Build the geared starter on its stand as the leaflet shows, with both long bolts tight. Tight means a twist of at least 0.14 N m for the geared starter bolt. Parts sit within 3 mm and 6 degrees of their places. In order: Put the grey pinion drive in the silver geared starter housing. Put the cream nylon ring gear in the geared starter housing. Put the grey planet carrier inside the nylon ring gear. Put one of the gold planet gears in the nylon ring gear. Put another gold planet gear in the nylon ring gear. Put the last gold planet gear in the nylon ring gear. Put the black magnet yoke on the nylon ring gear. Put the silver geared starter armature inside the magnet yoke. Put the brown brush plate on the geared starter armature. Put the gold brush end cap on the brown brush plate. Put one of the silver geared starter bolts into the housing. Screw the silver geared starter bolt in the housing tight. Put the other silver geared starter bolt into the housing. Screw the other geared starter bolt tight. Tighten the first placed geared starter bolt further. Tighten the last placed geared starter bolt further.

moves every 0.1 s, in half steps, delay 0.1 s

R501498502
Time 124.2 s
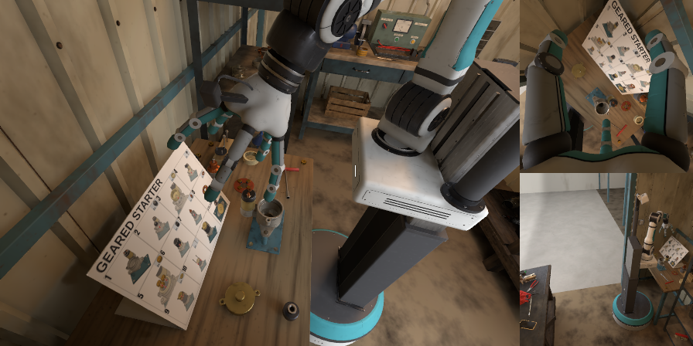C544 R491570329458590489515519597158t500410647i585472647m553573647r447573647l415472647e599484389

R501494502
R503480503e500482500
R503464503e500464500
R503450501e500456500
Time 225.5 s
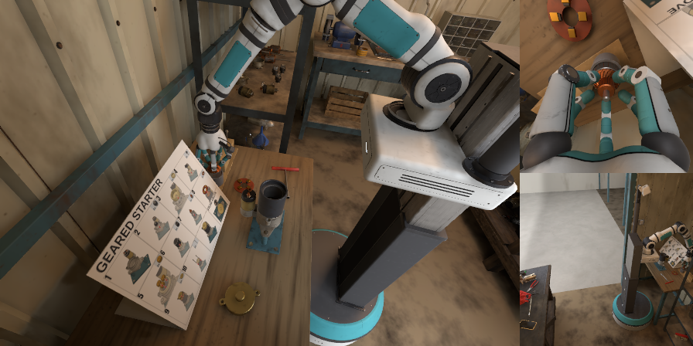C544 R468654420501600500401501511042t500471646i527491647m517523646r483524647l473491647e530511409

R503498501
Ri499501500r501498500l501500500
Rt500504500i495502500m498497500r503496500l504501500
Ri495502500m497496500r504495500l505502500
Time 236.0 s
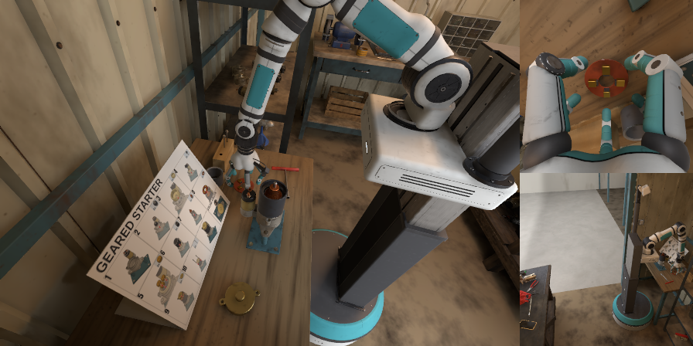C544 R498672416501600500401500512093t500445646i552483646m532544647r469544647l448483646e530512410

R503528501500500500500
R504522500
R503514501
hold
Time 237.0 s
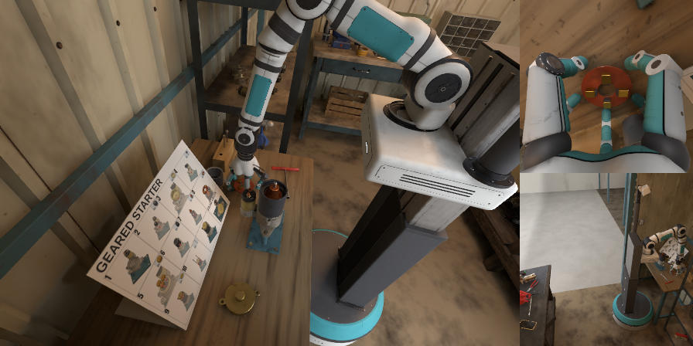C544 R498678416500600500401500512092t500445646i552483646m532543646r468543646l448483646e527518410

Rt500505500l505502500
Rt500505500i496502500m497496500r503496500l504502500
Rt500505500i496501500l504502500
Rt500505500i496501500r503496500l504502500
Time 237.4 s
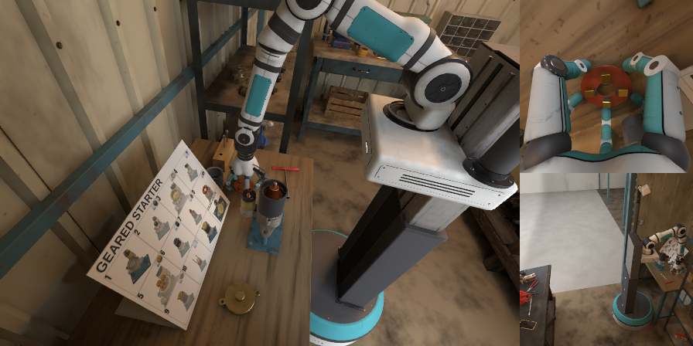C544 R498678416500600500401500512083t500451646i548484646m530541646r471540646l452484646e527518410

Rt500505500i496501500m497496500l504501500
Rt500499500i496501500r500500501l504501500
Ri496501500m500501500l504501500
Ri500500501l501500500
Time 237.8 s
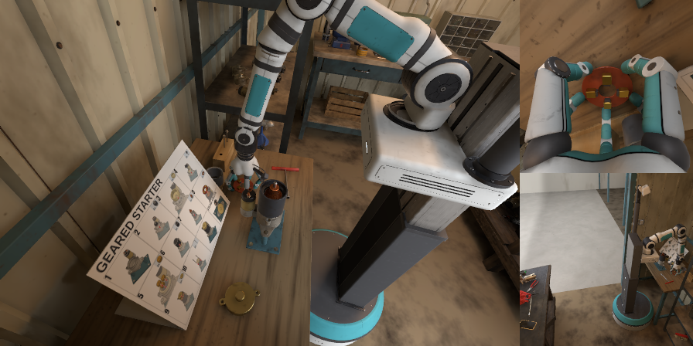C544 R498678416500600500401500512080t500453647i545485646m529540646r472539647l456486646e527518410

Rt500505499i496501499m497496499r503496499l504501499
R503500501t500507499i494502499m496494499r504494499l506502499
R504482500
R504456498500502500500m496495499
R506424493500504500500t500504499r504495499
R509404485500506500500
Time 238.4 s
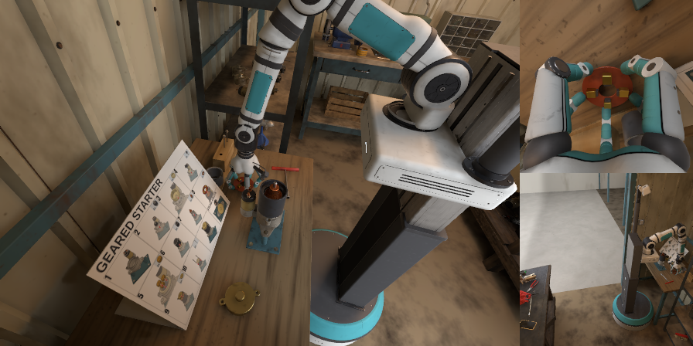C544 R498674416500600500401500512077t500455646i544486646m529539646r472538647l457486646e529514410

R514396475500508500500
R519398466499510498500
R522402459499508498500
R525404451499508498500
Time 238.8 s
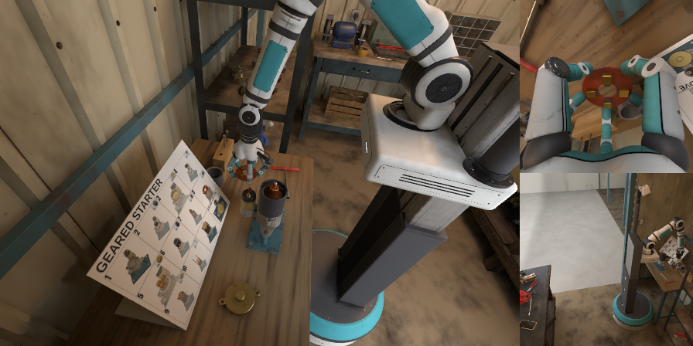C544 R501653411500600500402500518077t500455646i544486646m529539646r472538647l457486646e540496405

R528408446500508500500
R530412442500508500500
R533416439499508498500
R534420434497508499500
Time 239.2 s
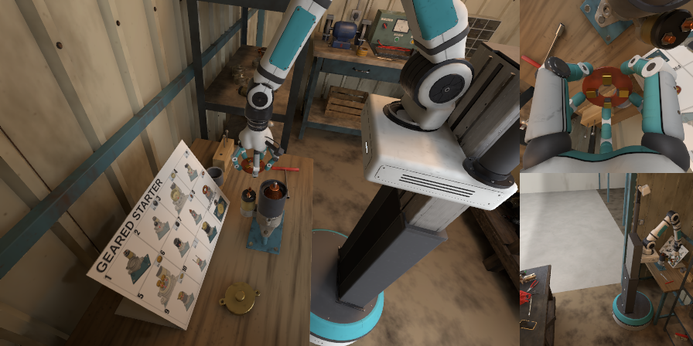C544 R506633399500600501403500524077t500455646i544486646m529539646r472538647l457486646e555481397

R536426429497508499500
R538432424499510498500
R540444417500510500500
R541464416498508501500
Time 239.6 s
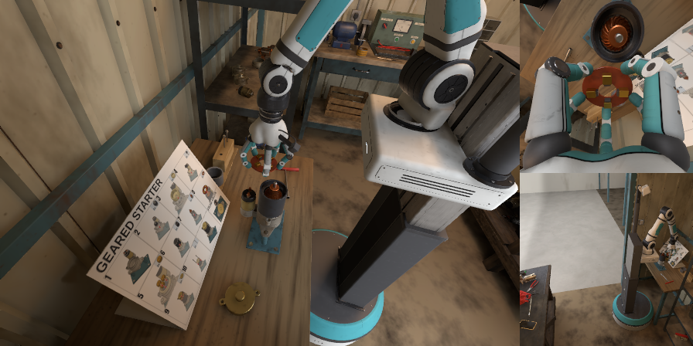C544 R513617383501600501405500530077t500455646i544486646m529539646r472538647l457486646e572471390

R533500437497506499500
R519528462497504499500
R507528484
hold
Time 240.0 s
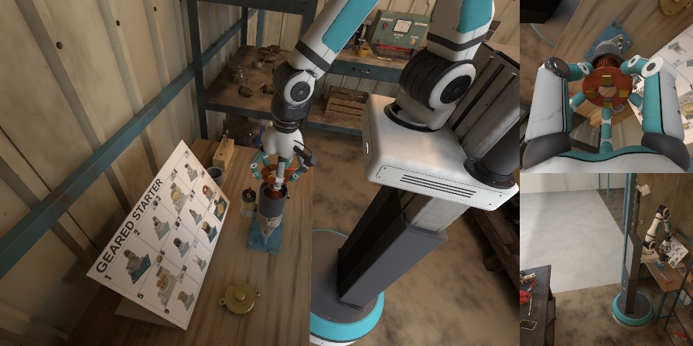C544 R520616369500600500406500535077t500455646i544486646m529539646r472538647l457486646e576470386

hold
hold
R504518500500500500500
R504536500
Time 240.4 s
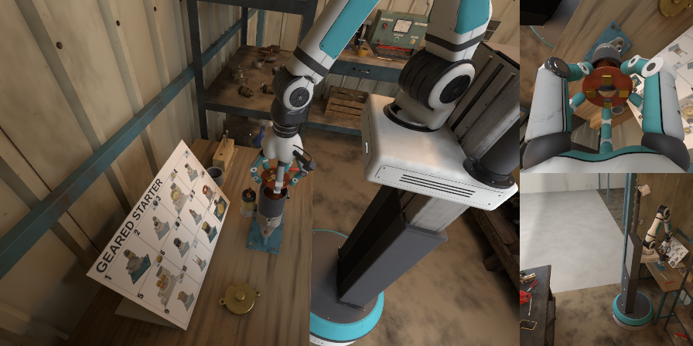C544 R520617369501600500406501535077t500455646i544486646m529539646r472538647l457486646e575470385

R504536500
R503526503
R503518503
R503516503
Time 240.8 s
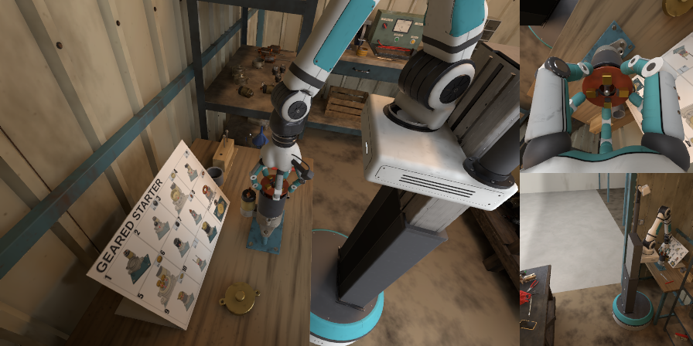C544 R520624369501600500406501535077t500455646i544486646m529539646r472538647l457486646e569473383

R503516501
R503516501
Ri495503499m495496499r505495499
R503502501
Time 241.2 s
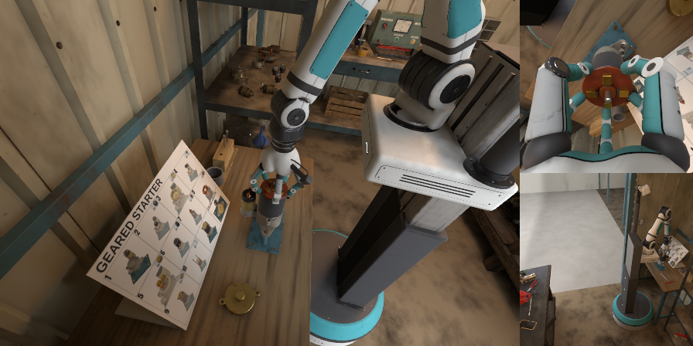C544 R521628369501600500406501535077t500455646i544486646m529539646r472538646l457486646e565475382

hold
R503500501
Rt500503499i496501499m497497499r503497499l504501499
Rt500501500i499500500m499499500r501499500l501501500
R503498501t500499500i501500500m501500500r500501500l499500500
hold
Rt500499500i501500500m500501500r500501500
Rt500499500i501500500m500501500r499501500l499499500
Rt500497500i503499500m502503500r498502500l497499500
Rt500496500i504499500m503504500r497503500l496498500
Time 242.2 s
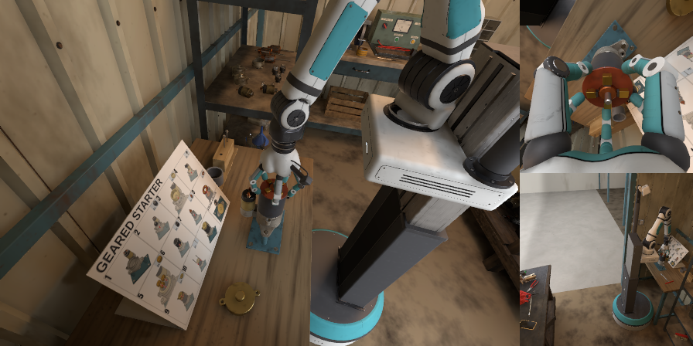C544 R521628369501600500406501535082t500453646i547486646m530541646r471541647l455485646e565475382

Rt500496500i503499500m502503500r498502500l496499500
R503494501t500497500m501501500r500501500l497499500
R503476501t500498500m500499500
R503456501i500499500m499498500
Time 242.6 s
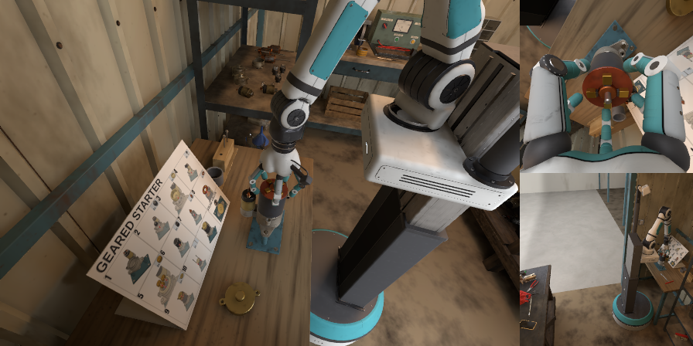C544 R521628369501600500406501535089t500449646i549485646m532544646r469542647l451484646e565475382

R508446499497500510500
R513446490494500517500
R525454466492500518500
R534466441492500516500
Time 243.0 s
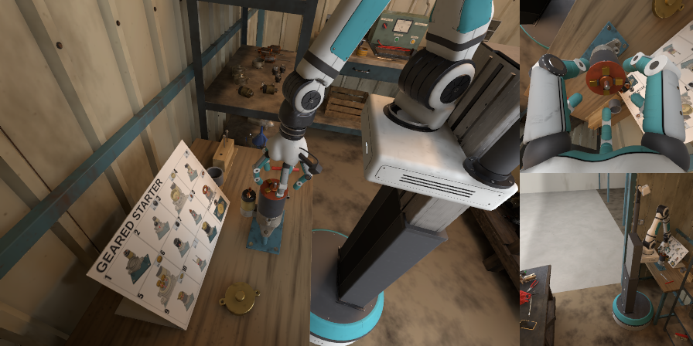C544 R522617367492600497407494535088t500449646i549484646m531542646r469543647l451484646e577469385

R532494420489500515500
R524520410487500512500
R512540413486500512500
R497550419482500518500
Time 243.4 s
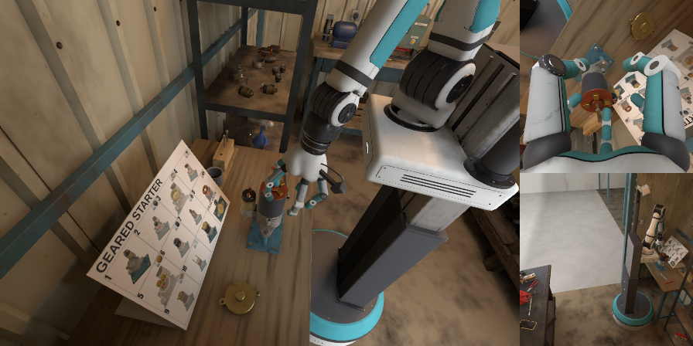C544 R527617349482598490408486536088t500449646i549484646m531542646r470543647l451484646e584467382

R488556429479498522500
R485556437476498525500
R484554446475500528500
R483556457475500528500
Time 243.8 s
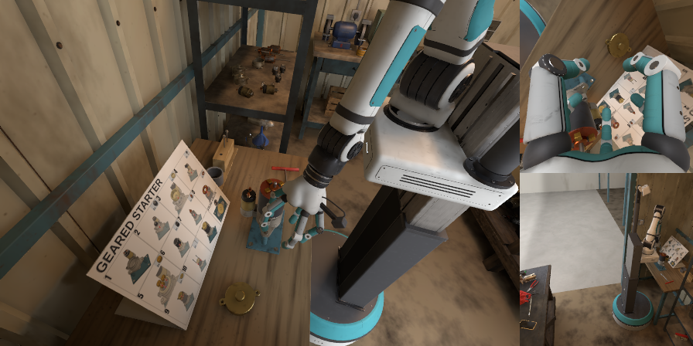C544 R524629333466591475411477538088t500449646i549484646m531542646r470543647l451484646e573474370

R477564464479498524500
R474572467483498518500
R478568477
R487558488495500504500
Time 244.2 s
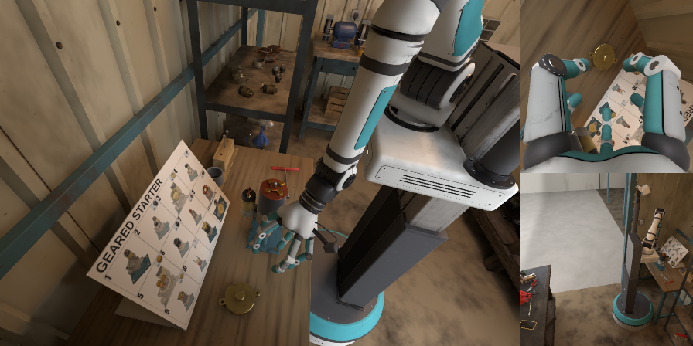C544 R519643325454581464414469541088t500449646i549484646m531542646r470543647l451484646e559489356

R495532498
R501510502
hold
hold
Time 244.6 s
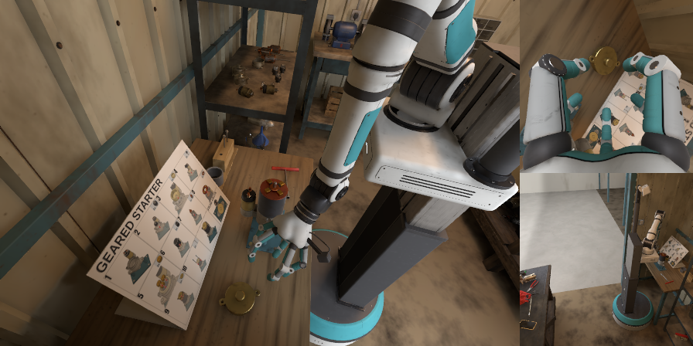C544 R517649324453580463415469542088t500449646i549484646m531542646r470543647l451484646e553497352

hold
hold
hold
R501498502
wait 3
R488504492509496494500t500503500i497501500m498497500r502497500l503501500
R477510481519490488500t500507500i494502500m496495500r504494500l506502500
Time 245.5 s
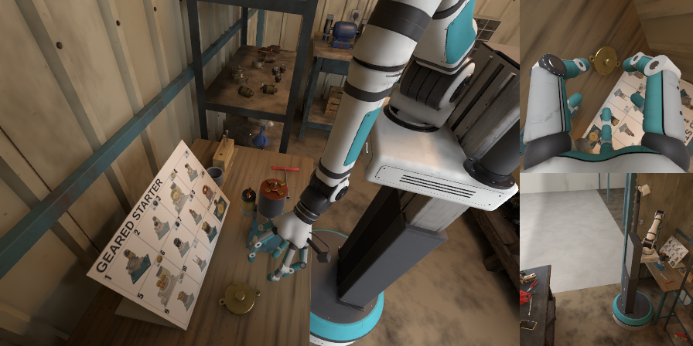C544 R517649324453580463415469542088t500449646i549484646m531542646r470543647l451484646e553497352

R469514476525486481500t500510500i491503500m494492500r506492500l509503500
R465518473526484479500t500511500i489504500m494491500r506491500l511504500
R465518473528484478500t500511500i489504500m493491500r507491500l511504500
R465520473528482478500t500511500i489504500m493491500r507490500l511504500
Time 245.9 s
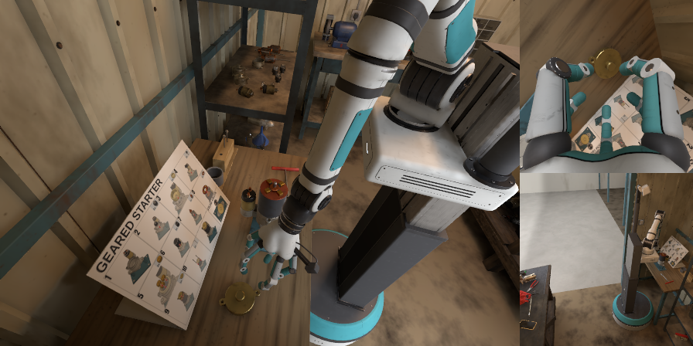C544 R511652319466590473408474529069t500459646i541487646m525535646r475535647l459487646e552497352

R468520474524482479500t500510500i490503500m493491500r507490500l511503500
R471520477522484480500t500505500i496501500m498496500r503496500l505501500
R474522478520484479500t500503500i496501500m498496500r503496500l505501500
R473528481521484476500t500503499i495501499m497496499r503495498l505502498
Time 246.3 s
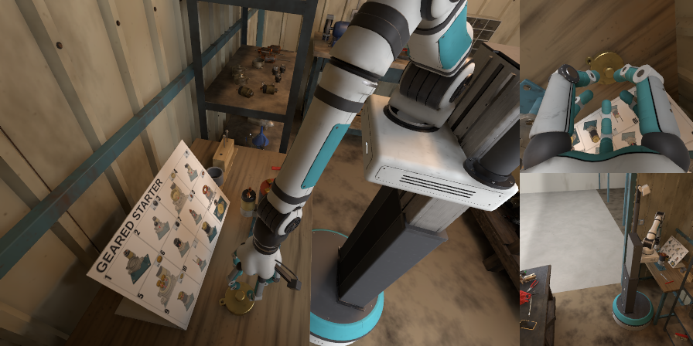C544 R504657313484598487402485512044t500471646i529490646m518525646r482525647l471491647e549504349

R479534485517486478500t500511496i485505494m491487494r510486493l515505494
R490534491513490484500t500500501i499500500m499499500r500499500l500500501
R499524498508494493500t500497502i503499502r497504502l496499502
Rt500495502
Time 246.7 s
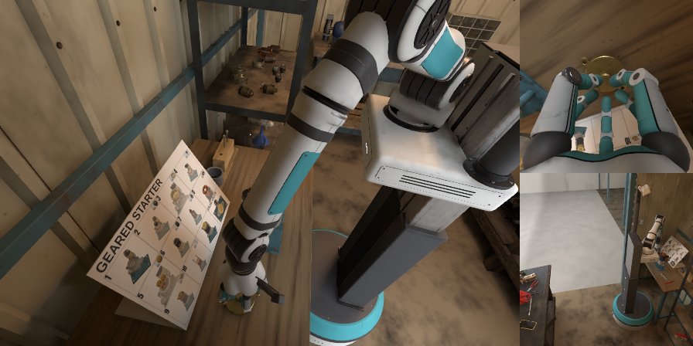C544 R500665310500600499400500501027t500477645i520493643m513517643r488516643l480493644e544516345

hold
hold
R501500502
R501512502
